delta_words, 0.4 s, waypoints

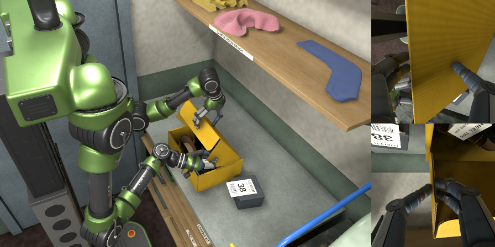R 140 923 816, 79 36 50, -56 8 83, 0, tips 0 -8 144, 12 8 146, -12 7 146. L 110 858 957, -25 96 -12, 86 28 42, 70, tips 0 42 146, 12 -45 146, -12 -45 146. Base. Camera 1975, 2 67 75, 100 -2 0

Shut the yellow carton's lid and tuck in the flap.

R left 1 up 1 tipaway 0t500515493i500476485m500498499 L right 1 down 4 away 2 ccw 1 close 17t500495499i500506500m500504500 B500500500
